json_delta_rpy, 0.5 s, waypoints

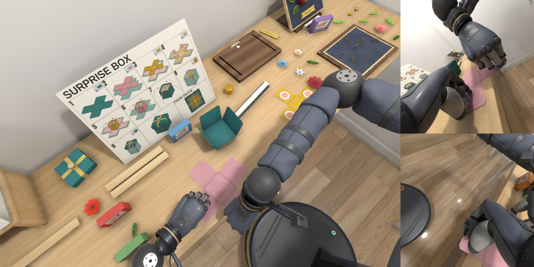R 389 63 3, -10 -25 -96, 5 96 -26, 0, tips 21 44 80, 17 48 124, 6 44 75, -10 40 66, -22 39 59. L 508 108 10, -4 -51 -86, 7 86 -51, 0, tips 21 -45 81, 17 -52 126, 6 -43 75, -10 -40 66, -23 -39 60. Base. Camera 462 134 653, 29 -30 -91, -80 -59 -6

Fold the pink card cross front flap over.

{"right": {"position": {"x": 22.0, "y": 3.8, "z": 40.0}, "rotation": {"roll": 0.5, "pitch": -0.1, "yaw": -2.1}, "thumb": {"thumb_x": 0.3, "thumb_y": 0.4, "thumb_z": 0.3}, "index": {"index_x": -1.0, "index_y": 3.0, "index_z": 1.0}, "middle": {"middle_x": -0.2, "middle_y": -0.4, "middle_z": 0.2}, "ring": {"ring_x": 0.0, "ring_y": -0.4, "ring_z": -0.3}, "little": {"little_x": 0.1, "little_y": 0.0, "little_z": -0.1}}, "left": {"position": {"x": -0.8, "y": 0.3, "z": -8.0}, "rotation": {"roll": 0.6, "pitch": 0.3, "yaw": 0.0}, "thumb": {"thumb_x": 0.0, "thumb_y": -0.1, "thumb_z": 0.1}, "index": {"index_x": 0.9, "index_y": 4.4, "index_z": -1.8}, "middle": {"middle_x": -0.2, "middle_y": 0.4, "middle_z": -0.3}, "ring": {"ring_x": 0.0, "ring_y": 0.0, "ring_z": -0.1}, "little": {"little_x": 0.1, "little_y": 0.7, "little_z": -0.3}}, "base": {"forward": 0.1, "left": 0.0, "turn_left": 0.0}}
